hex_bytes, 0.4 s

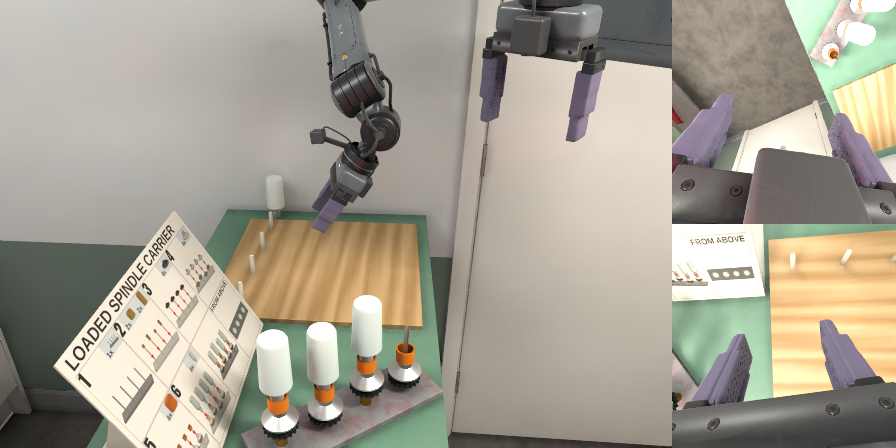R -37 499 964, -54 84 2, -2 -4 100, 66. L 221 200 619, 0 100 0, -73 0 69, 94. Base. Camera 738, -1 47 88, 100 1 0

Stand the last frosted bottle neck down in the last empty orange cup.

8BFC0795D60581FAFD455800800800800800800000800800800
